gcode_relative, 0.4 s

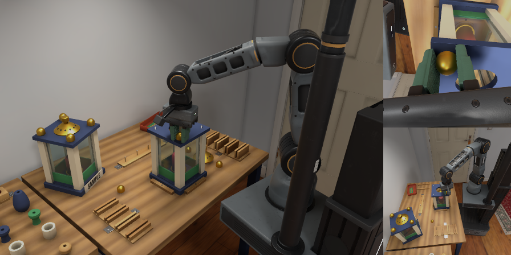R 330 245 999, 0 1 -100, 88 47 0, 25. Base. Camera -392 776 1516, 69 -55 -48, -61 -79 2

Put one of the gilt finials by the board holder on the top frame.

G91 G1 X0.0 Y0.3 Z-0.1 A-0.2 B0.4 C-49.9 S0.6
